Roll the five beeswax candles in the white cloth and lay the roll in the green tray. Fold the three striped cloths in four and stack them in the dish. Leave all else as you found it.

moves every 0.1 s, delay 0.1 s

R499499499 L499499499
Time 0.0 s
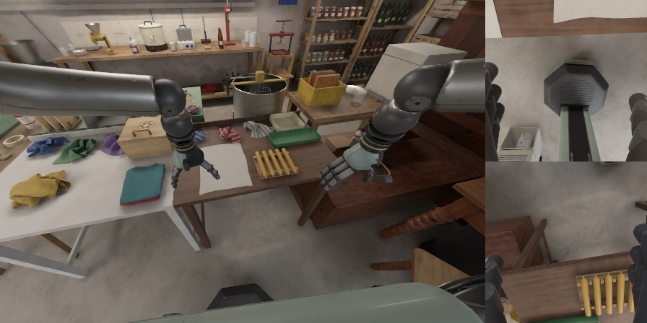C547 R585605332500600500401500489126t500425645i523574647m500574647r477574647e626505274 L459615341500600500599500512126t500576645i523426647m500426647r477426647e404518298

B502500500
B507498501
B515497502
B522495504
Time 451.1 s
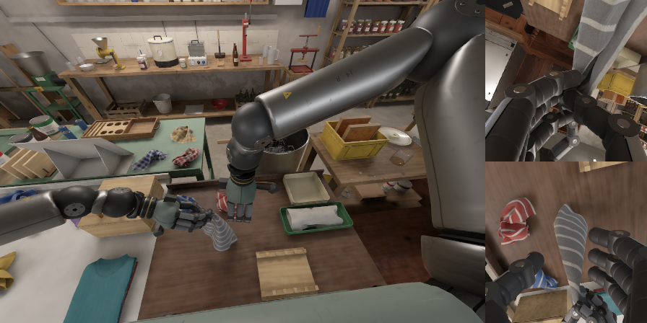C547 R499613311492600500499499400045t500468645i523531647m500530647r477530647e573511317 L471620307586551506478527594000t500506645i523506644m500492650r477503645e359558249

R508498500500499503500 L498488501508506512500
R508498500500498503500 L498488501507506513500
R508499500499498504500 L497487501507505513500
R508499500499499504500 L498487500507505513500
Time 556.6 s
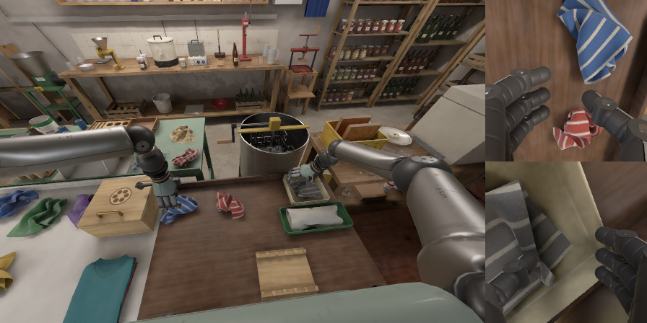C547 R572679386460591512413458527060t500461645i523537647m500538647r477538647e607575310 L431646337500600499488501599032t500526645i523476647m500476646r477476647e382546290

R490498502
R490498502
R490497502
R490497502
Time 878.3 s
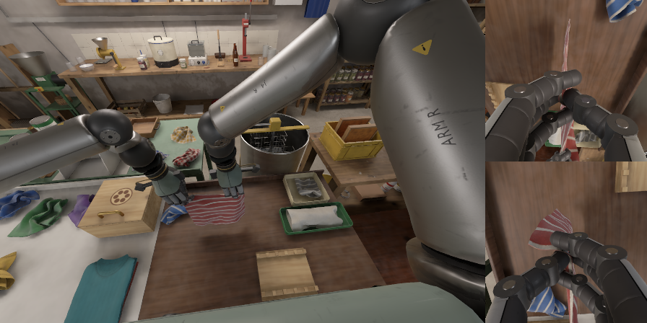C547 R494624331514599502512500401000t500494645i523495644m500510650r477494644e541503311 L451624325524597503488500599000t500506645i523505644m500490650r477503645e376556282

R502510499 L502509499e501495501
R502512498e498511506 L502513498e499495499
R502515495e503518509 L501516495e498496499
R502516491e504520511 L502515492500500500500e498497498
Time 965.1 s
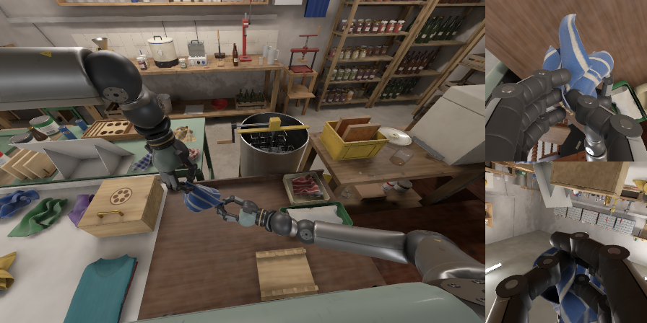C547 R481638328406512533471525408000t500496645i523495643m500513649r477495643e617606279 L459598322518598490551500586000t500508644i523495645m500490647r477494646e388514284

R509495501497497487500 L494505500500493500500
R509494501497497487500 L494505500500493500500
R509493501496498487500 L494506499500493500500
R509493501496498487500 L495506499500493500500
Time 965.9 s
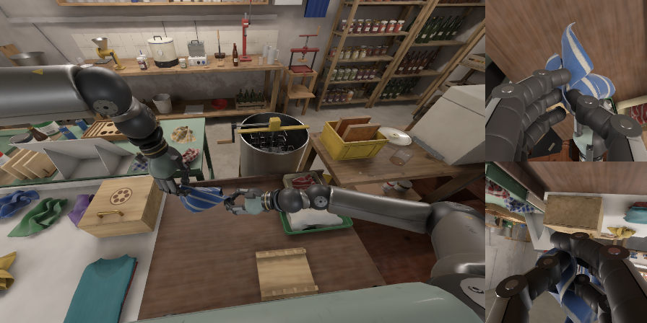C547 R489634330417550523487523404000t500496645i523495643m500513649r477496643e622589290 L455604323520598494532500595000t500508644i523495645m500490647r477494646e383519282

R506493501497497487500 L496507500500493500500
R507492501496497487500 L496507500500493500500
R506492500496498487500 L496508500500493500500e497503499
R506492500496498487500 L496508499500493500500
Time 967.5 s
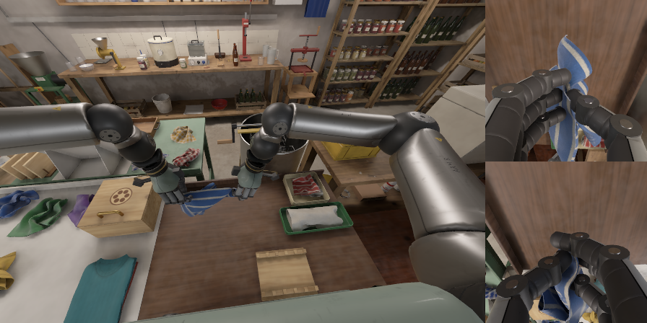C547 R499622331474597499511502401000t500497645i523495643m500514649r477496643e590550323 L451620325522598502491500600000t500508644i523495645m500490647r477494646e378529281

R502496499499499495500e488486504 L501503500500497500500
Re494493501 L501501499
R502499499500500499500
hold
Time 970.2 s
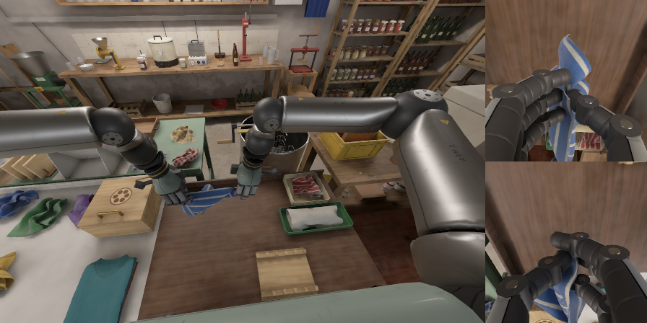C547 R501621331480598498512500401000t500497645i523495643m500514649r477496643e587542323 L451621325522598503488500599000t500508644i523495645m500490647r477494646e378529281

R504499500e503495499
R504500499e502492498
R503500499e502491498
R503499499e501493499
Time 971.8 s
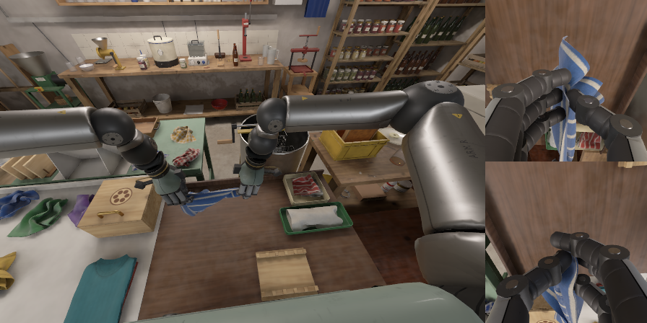C547 R502622332480598498512500401000t500497645i523495643m500514649r477496643e588538323 L451622326522598503489500599000t500508644i523495645m500490647r477494646e378529281

hold
hold
hold
hold
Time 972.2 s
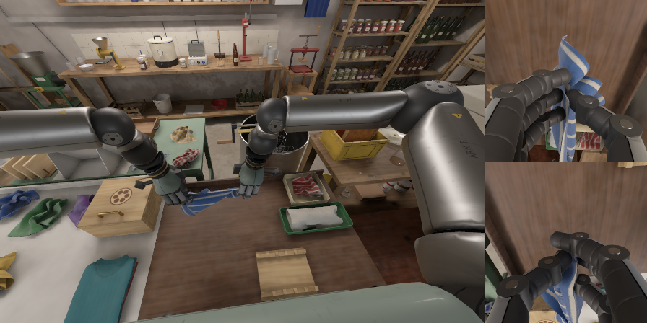C547 R502622332480598498512500401000t500497645i523495643m500514649r477496643e588538323 L451622326522598503489500599000t500508644i523495645m500490647r477494646e378529281

hold
hold
hold
hold
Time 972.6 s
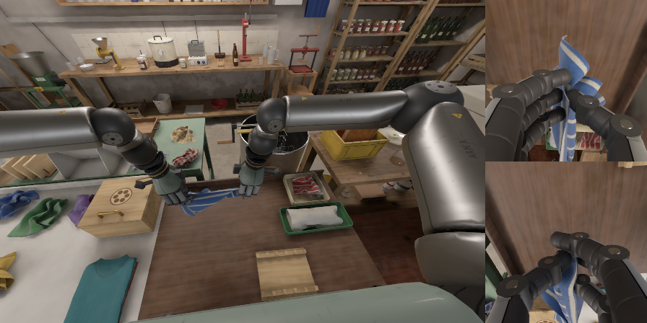C547 R502622332480598498512500401000t500497645i523495643m500514649r477496643e588538323 L451622326522598503489500599000t500508644i523495645m500490647r477494646e378529281

hold
hold
hold
hold
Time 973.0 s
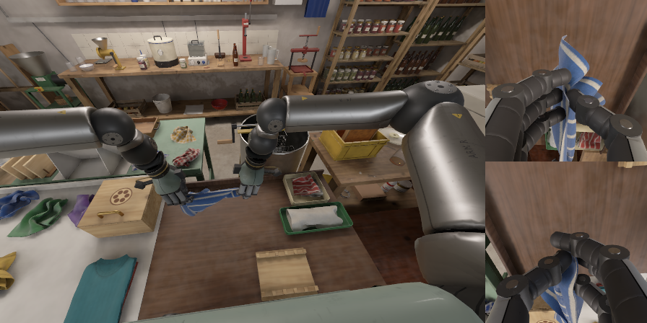C547 R502622332480598498512500401000t500497645i523495643m500514649r477496643e588538323 L451622326522598503489500599000t500508644i523495645m500490647r477494646e378529281

hold
hold
hold
hold
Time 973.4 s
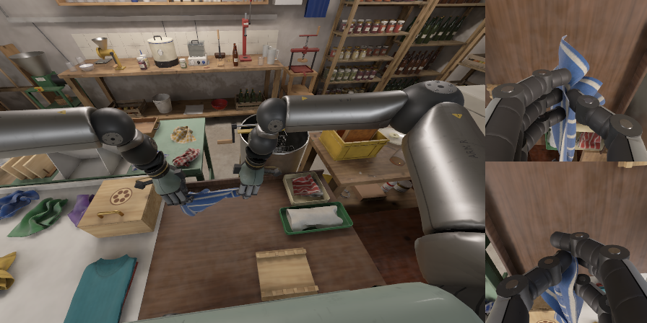C547 R502622332480598498512500401000t500497645i523495643m500514649r477496643e588538323 L451622326522598503489500599000t500508644i523495645m500490647r477494646e378529281

R501499499499500502500 L500499498500500499500
R501499499499500505500 L500499498501500497500
R502500499499500507500 L500500499501500494500
R502500499499500509500 L500500499501500491500
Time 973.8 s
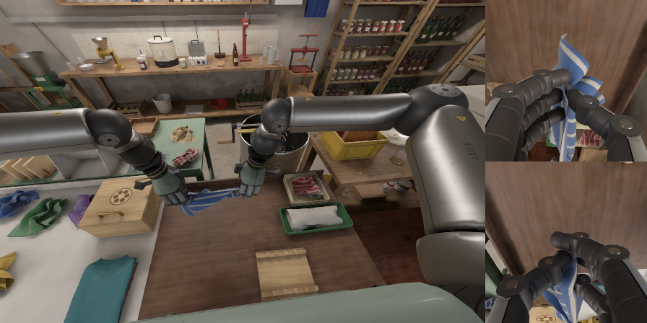C547 R502622332474596496512499401000t500497645i523495643m500514649r477496643e593540321 L451622325526596504488499599000t500508644i523495645m500490647r477494646e376531279

R502499499499500511500 L499500498501500489500
R502499499499500512500 L498500498501500488500
R502500498499500513500 L498499498501500488500
R502500499499500513500 L499500498502500488500
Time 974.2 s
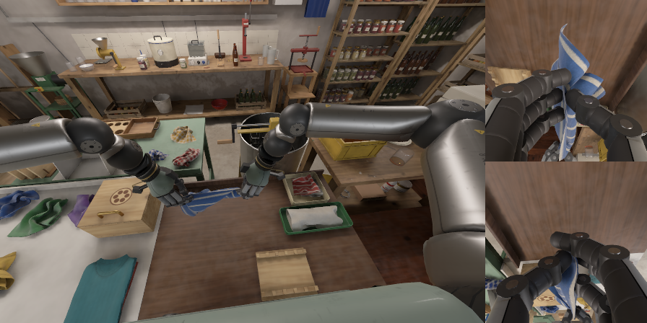C547 R502622332457590495512500401000t500497645i523495643m500514649r477497643e604546316 L451622325543590505489500599000t500508645i523495645m500490647r477494646e369537270

R502500499498500513500 L499500499502499487500
R502500499498500513500 L499500499501499487500
R502501499499501513500 L498500499501500488500
R502501499499501514500 L499501499501500488500
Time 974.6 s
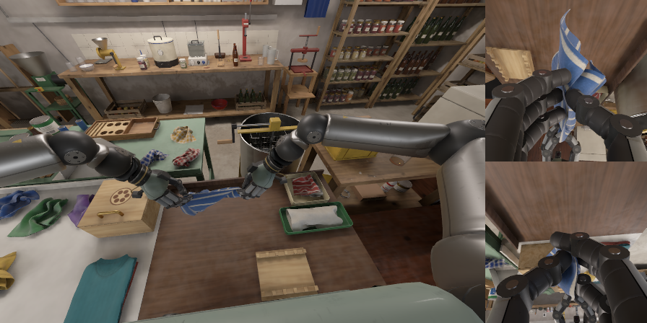C547 R502622332441581493512500401000t500497645i523495643m500514649r477497644e614553310 L450622325559581507488500599000t500508645i523495645m500490647r477494646e363544262

R503500499498500514500e519511483 L499501498501500487500
R503500499498500513500 L499501498502500487500
R502500500499500512500 L498501499502500489500
R502500500499500511500 L498501499501500490500
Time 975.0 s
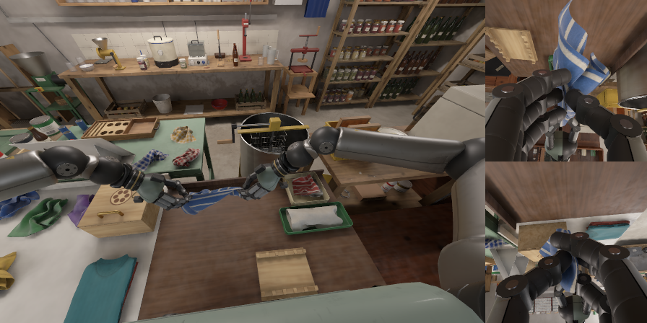C547 R503622332427568491512499401000t500497644i523495643m500514649r477498644e621558303 L450622325572569509488499599001t500508645i523495645m500490647r477494646e361549255

R502500500499500508500 L499500499500499492500
R502500499500500505500 L500500499500500495500
R501499499500500503500
hold
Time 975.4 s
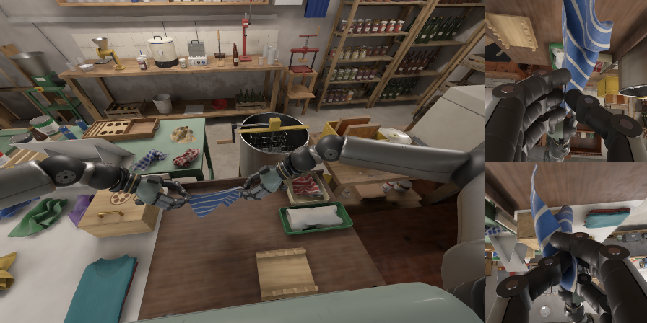C547 R503622332422562490512500401000t500497644i523495643m500514649r477498644e624560301 L450622325578562509488500599000t500508645i523495645m500490647r477494646e360551253

hold
hold
hold
hold
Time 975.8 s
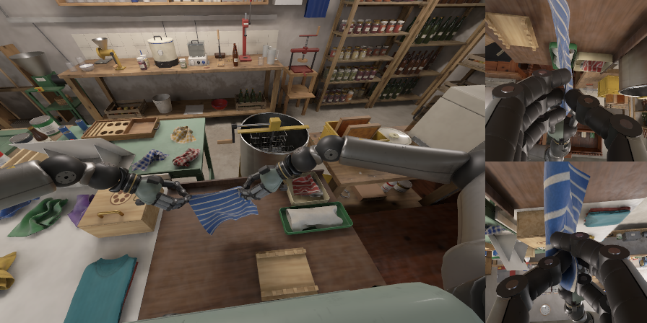C547 R503622332422562490512500401000t500497644i523495643m500514649r477498644e624561301 L450622325578562509488500599000t500508645i523495645m500490647r477494646e360551253

hold
hold
hold
hold
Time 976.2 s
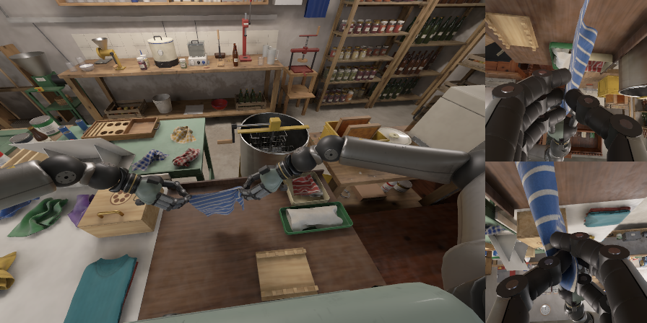C547 R503622332422562490512500401000t500497644i523495643m500514649r477498644e624561301 L450622325578562509488500599000t500508645i523495645m500490647r477494646e360551253

L499499499
R502499498
L499499499501499499500
R502499499
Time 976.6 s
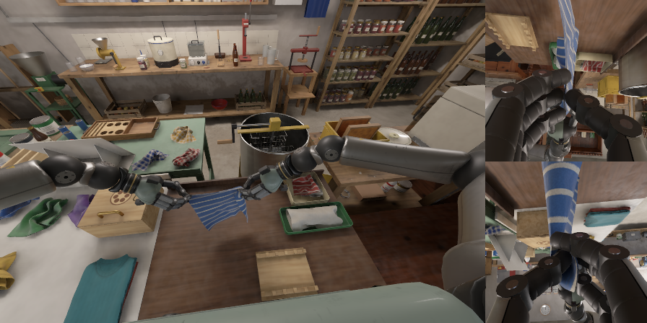C547 R503622332422562490512500401000t500497644i523495643m500514649r477498644e624560300 L450622325578562510488500599000t500508645i523495645m500490647r477494646e360551253

R502499499
R503499499 L499499499
hold
R501499499501501501500 L500499499
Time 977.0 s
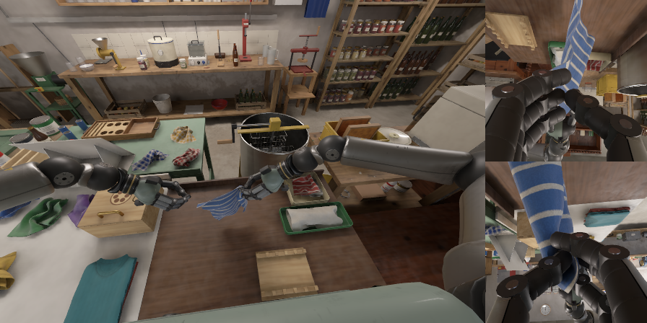C547 R504622332422562490512499401000t500497644i523495643m500514649r477496643e624560300 L449622325578562510487500599000t500507644i523495645m500492646r477494646e360551252

hold
R501499498500500500500
hold
R500500499
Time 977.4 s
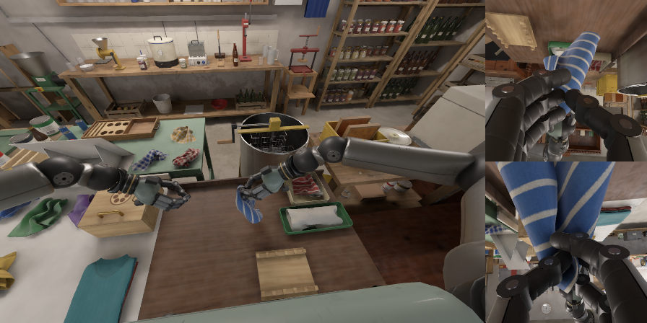C547 R504622332421561491511500401000t500497644i523495643m500514649r477496643e625561299 L449622325578562510487500599000t500507644i523495645m500492646r477494646e360551252

R500499499
hold
hold
hold
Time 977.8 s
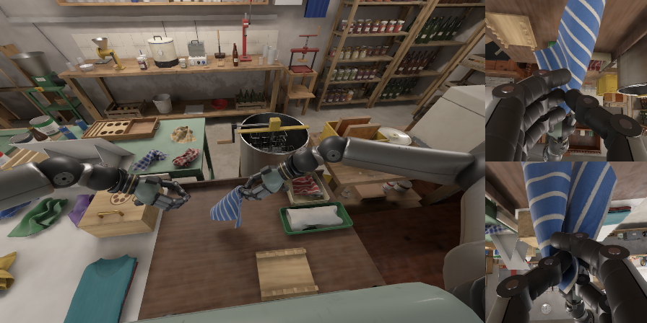C547 R504622332422561491512500401000t500497644i523495643m500514649r477496643e625561299 L449622325578562510487500599000t500507644i523495645m500492646r477494646e360551252

hold
hold
hold
hold
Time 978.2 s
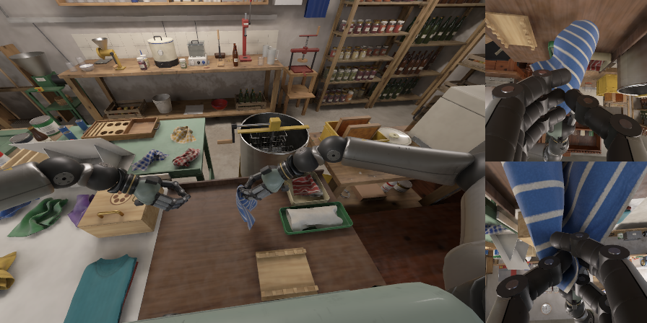C547 R504622332422561491512500401000t500497644i523495643m500514649r477496643e625561299 L449622325578562510487500599000t500507644i523495645m500492646r477494646e360551252

hold
hold
hold
hold
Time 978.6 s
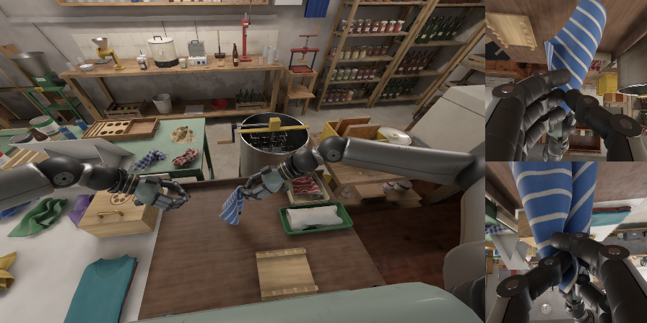C547 R504622332422561491512500401000t500497644i523495643m500514649r477496643e625561299 L449622325578562510487500599000t500507644i523495645m500492646r477494646e360551252

hold
hold
hold
hold
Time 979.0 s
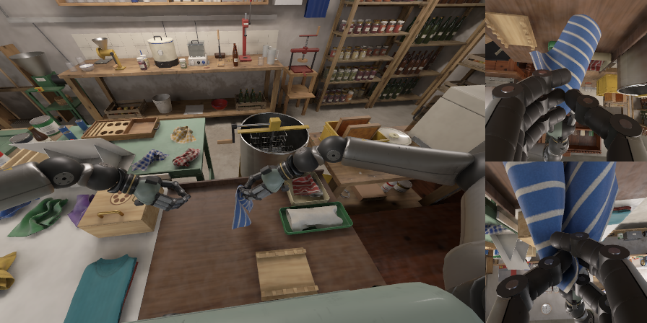C547 R504622332422561491512500401000t500497644i523495643m500514649r477496643e625561299 L449622325578562510487500599000t500507644i523495645m500492646r477494646e360551252

hold
hold
hold
hold
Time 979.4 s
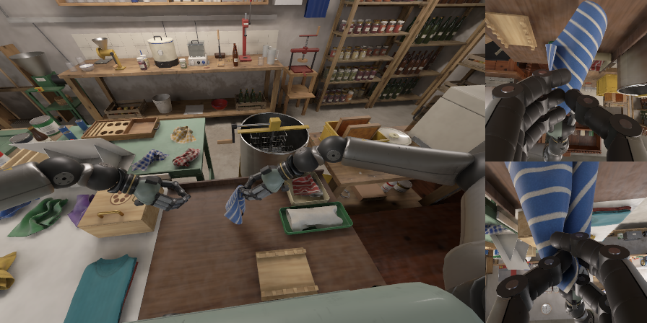C547 R504622332422561491512500401000t500497644i523495643m500514649r477496643e625561299 L449622325578562510487500599000t500507644i523495645m500492646r477494646e360551252

hold
hold
hold
hold
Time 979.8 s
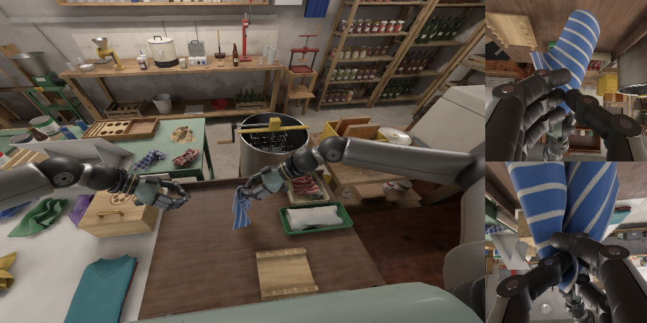C547 R504622332422561491512500401000t500497644i523495643m500514649r477496643e625561299 L449622325578562510487500599000t500507644i523495645m500492646r477494646e360551252

hold
hold
hold
hold
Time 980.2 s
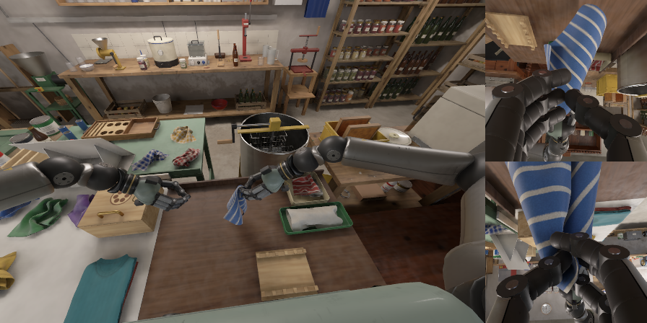C547 R504622332422561491512500401000t500497644i523495643m500514649r477496643e625561299 L449622325578562510487500599000t500507644i523495645m500492646r477494646e360551252

hold
hold
hold
hold
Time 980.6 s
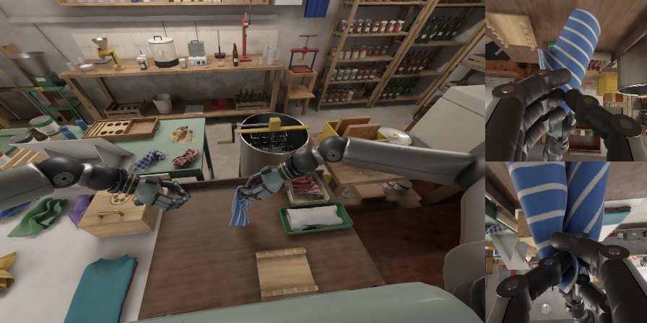C547 R504622332422561491512500401000t500497644i523495643m500514649r477496643e625561299 L449622325578562510487500599000t500507644i523495645m500492646r477494646e360551252

hold
hold
hold
hold
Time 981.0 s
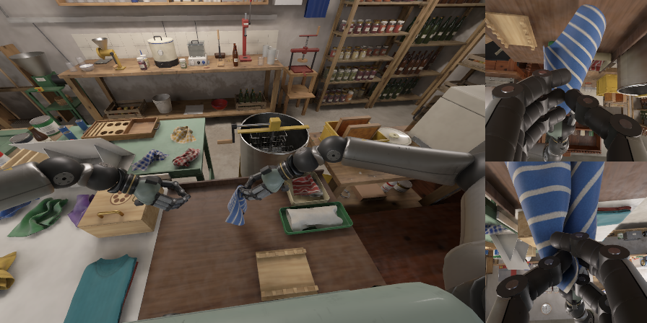C547 R504622332422561491512500401000t500497644i523495643m500514649r477496643e625561299 L449622325578562510487500599000t500507644i523495645m500492646r477494646e360551252

hold
hold
hold
hold
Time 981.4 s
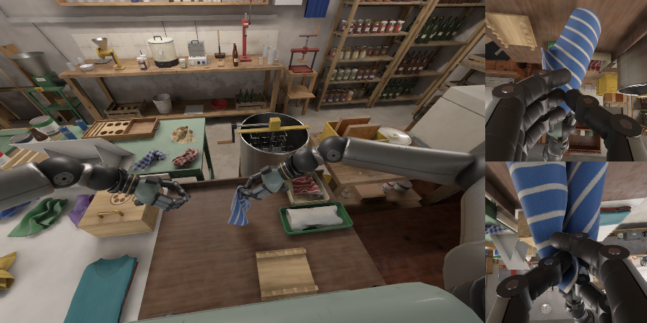C547 R504622332422561491512500401000t500497644i523495643m500514649r477496643e625561299 L449622325578562510487500599000t500507644i523495645m500492646r477494646e360551252

hold
hold
hold
hold
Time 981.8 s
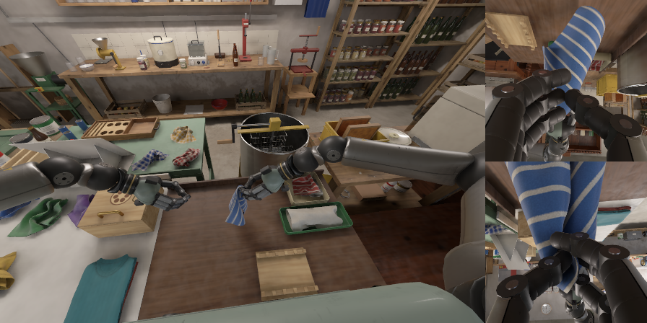C547 R504622332422561491512500401000t500497644i523495643m500514649r477496643e625561299 L449622325578562510487500599000t500507644i523495645m500492646r477494646e360551252

hold
hold
hold
hold
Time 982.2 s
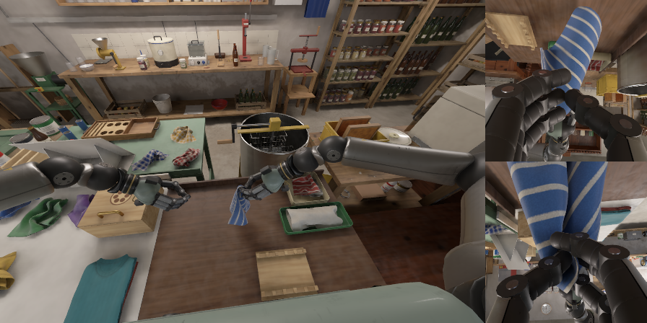C547 R504622332422561491512500401000t500497644i523495643m500514649r477496643e625561299 L449622325578562510487500599000t500507644i523495645m500492646r477494646e360551252

hold
hold
hold
hold
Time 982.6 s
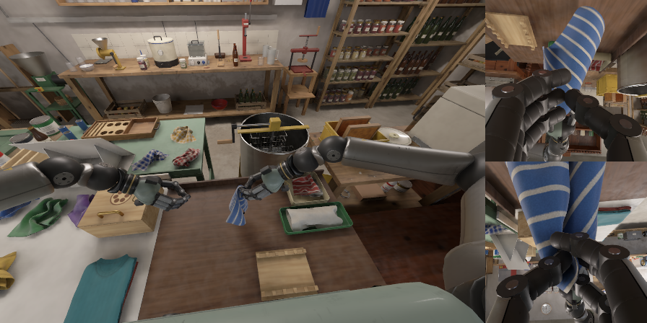C547 R504622332422561491512500401000t500497644i523495643m500514649r477496643e625561299 L449622325578562510487500599000t500507644i523495645m500492646r477494646e360551252

hold
hold
hold
hold
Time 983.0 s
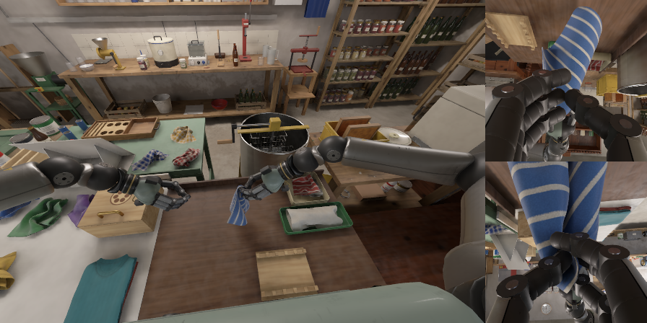C547 R504622332422561491512500401000t500497644i523495643m500514649r477496643e625561299 L449622325578562510487500599000t500507644i523495645m500492646r477494646e360551252

hold
hold
hold
hold
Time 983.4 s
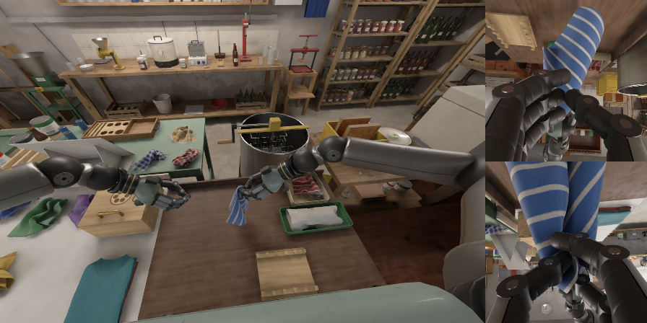C547 R504622332422561491512500401000t500497644i523495643m500514649r477496643e625561299 L449622325578562510487500599000t500507644i523495645m500492646r477494646e360551252

hold
hold
hold
hold
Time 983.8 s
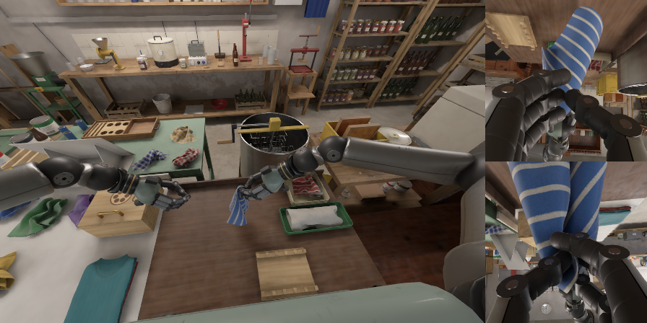C547 R504622332422561491512500401000t500497644i523495643m500514649r477496643e625561299 L449622325578562510487500599000t500507644i523495645m500492646r477494646e360551252

hold
hold
hold
hold
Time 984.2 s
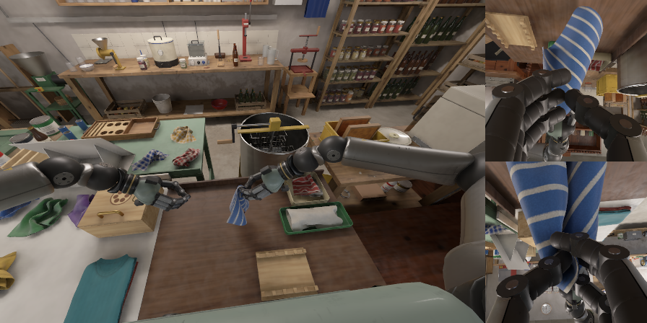C547 R504622332422561491512500401000t500497644i523495643m500514649r477496643e625561299 L449622325578562510487500599000t500507644i523495645m500492646r477494646e360551252

hold
hold
hold
hold
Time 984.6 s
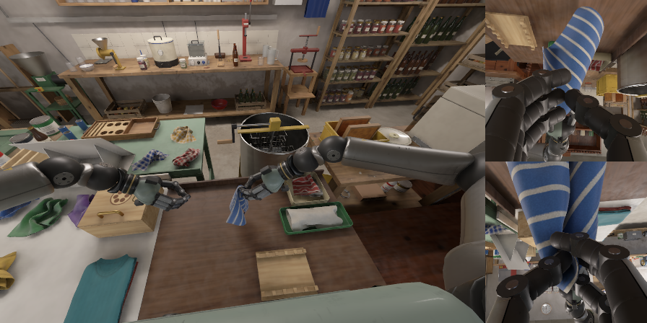C547 R504622332422561491512500401000t500497644i523495643m500514649r477496643e625561299 L449622325578562510487500599000t500507644i523495645m500492646r477494646e360551252

hold
hold
hold
hold
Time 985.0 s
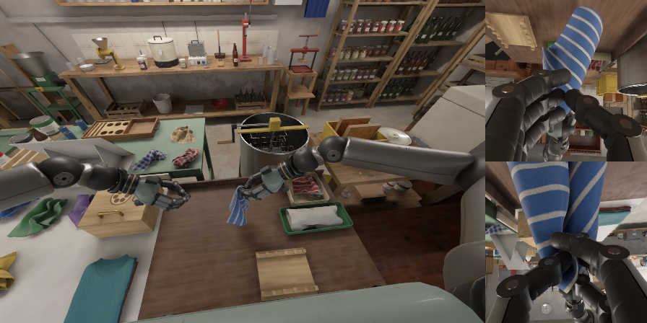C547 R504622332422561491512500401000t500497644i523495643m500514649r477496643e625561299 L449622325578562510487500599000t500507644i523495645m500492646r477494646e360551252

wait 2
L502501498
L504503497500500499500t500502500i500497501m500499500r500498501
L506506496500501497500t500508500i500490501m500493500r500491501
L507508495500501496500t500514501i500485501m500490500r500486501
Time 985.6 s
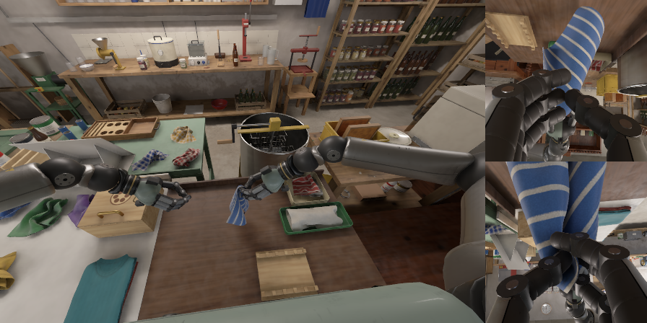C547 R504622332422561491512500401000t500497644i523495643m500514649r477496643e625561299 L450623325579561510488500599000t500508644i523494646m500492647r477493646e360552253

L509510494501501496500t500514500i500486500m500488500r500487500
L510512494501501496500t500510500i500491500
L511512494500502496500
L511512494500502496500
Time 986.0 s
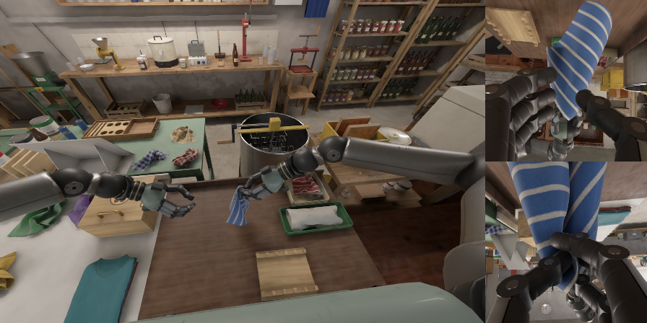C547 R504622332422561491512500401000t500497644i523495643m500514649r477496643e625561299 L454629323583556509490500599023t500521645i523480646m500480646r477480646e360555255

L511512493500501496500
L510512493500501495500
L510511494501501495500
L511511494501501496500
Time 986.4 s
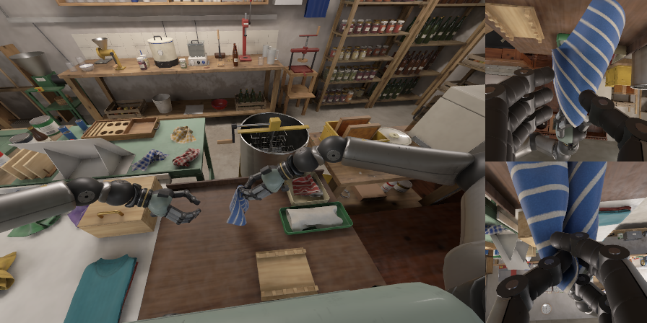C547 R504622332422561491512500401000t500497644i523495643m500514649r477496643e625561299 L459634321587550506492500600026t500522645i523480646m500479647r477479646e361559257

L512511495500501496500
L513511495500502495500
R501500499 L514509495500502495500
L514509496500501495500
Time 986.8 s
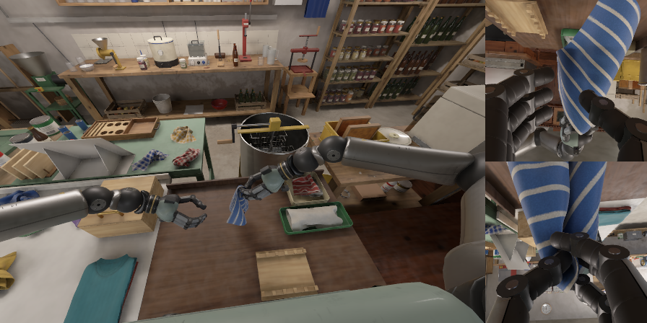C547 R504622332422561491512500401000t500497644i523495643m500514649r477496643e625561299 L464639319590544504495501600026t500522645i523480646m500479647r477479646e363563261

L514509496501501495500
L514509496501501496500
L514509496500501496500
L514508496500501496500
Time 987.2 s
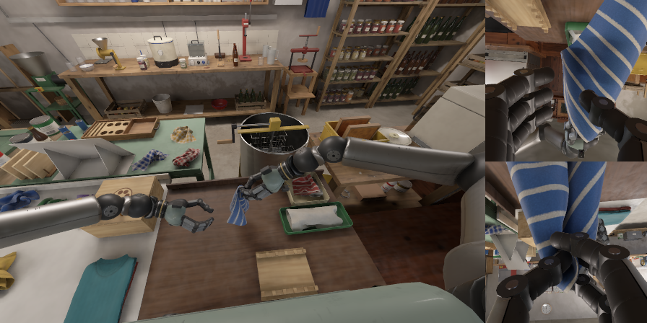C547 R504622332422561491512500401000t500497644i523495643m500514649r477496643e625561299 L471643317593537503497500600026t500522645i523479646m500479647r477479646e366568265

L515508497500501496500e509509513
L515507498e509508513
L516506498500501499500
L516505498
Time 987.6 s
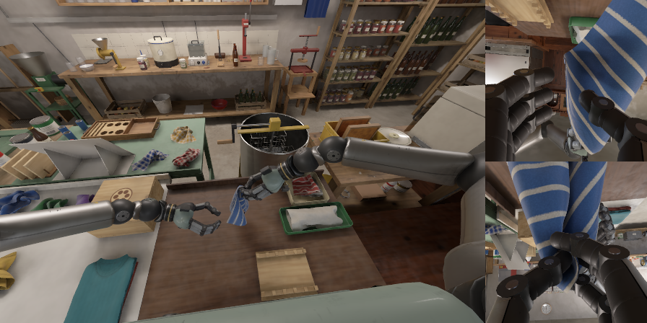C547 R504622332422561491511500401000t500497644i523495643m500514649r477496643e625561299 L477647317594533501498500600026t500522645i523479646m500479647r477479646e370572270

L514504499
L512503499
L509502499
L507502499
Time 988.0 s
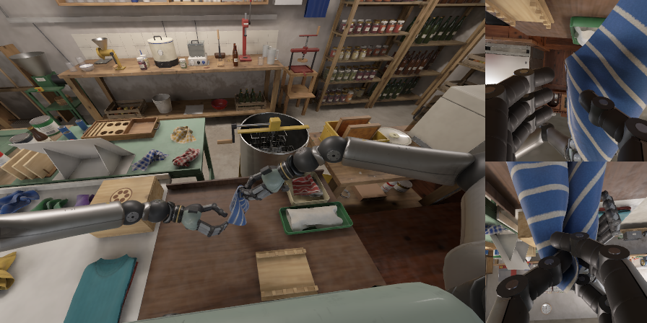C547 R504622332421561491512500401000t500497644i523495643m500514649r477496643e625561299 L483649317594533501499500600026t500522645i523479646m500479647r477479646e372575272

R500499499
hold
hold
hold
hold
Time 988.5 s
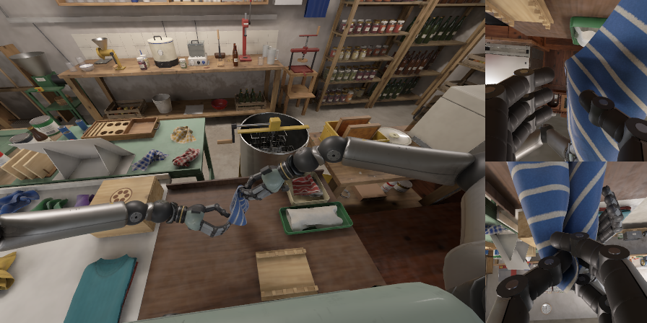C547 R504622332421561491512500401000t500497644i523495643m500514649r477496643e625561299 L484649317594533501499500600026t500522645i523479646m500479647r477479646e372575273

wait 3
L503500499m500501500
L506501499t500499500i500501500r500501500
L507502499i500500501
L506502499t500496499i500502500m500502500r500502500
L505501499t500498500i500502500m500503500r500502500
